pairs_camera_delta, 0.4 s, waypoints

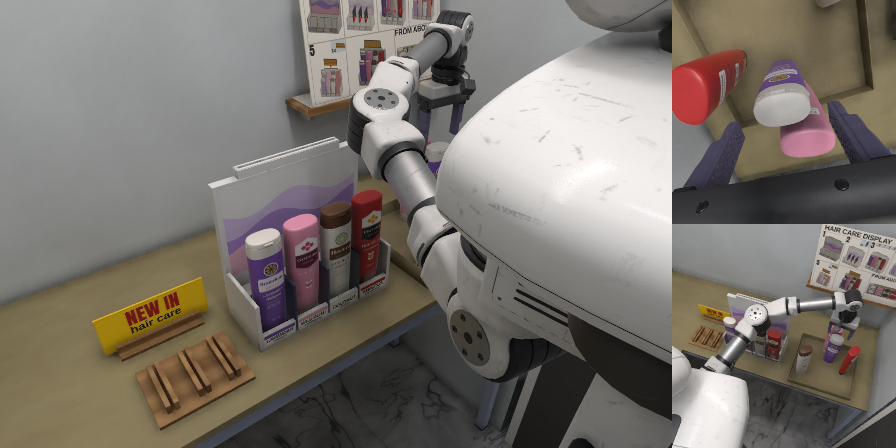R 234 -207 1084, 0 82 57, -85 30 -43, 80. Base. Camera 701, 0 -82 -57

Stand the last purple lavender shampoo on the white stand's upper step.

position x=+2 y=+35 z=+24 rotation rx=+0.0 ry=+0.4 rz=+0.3 | base forward=+0 left=+0 turn_left=+0.0
